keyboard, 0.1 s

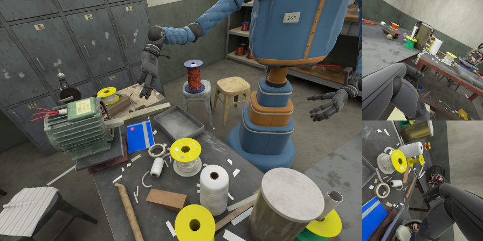R -193 336 623, -61 77 -20, 30 0 -95, 96, tips 17 -13 122, 29 106 123, 6 107 125, -13 41 67. L 560 530 662, -81 48 33, 36 -4 93, 96, tips 17 13 122, 29 -106 124, 6 -107 125, -18 -107 121. Camera 1369, -7 64 76, 99 10 0

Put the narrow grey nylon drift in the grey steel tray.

L> f10
